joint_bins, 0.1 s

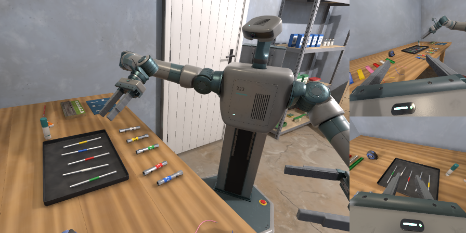R joints -11 96 28 139 -124 77 81, 542 -483 164, 77 -24 -58, -38 -92 -12, 51. L joints 44 38 -19 98 119 -66 135, 643 146 151, 15 -99 -7, -99 -15 5, 128. Torso joints 549. Camera 1106 14 509, -84 -33 -43, -39 92 4

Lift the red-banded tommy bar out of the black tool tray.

111 145 129 123 127 128 148 80 128 128 128 128 128 128 128 255 128
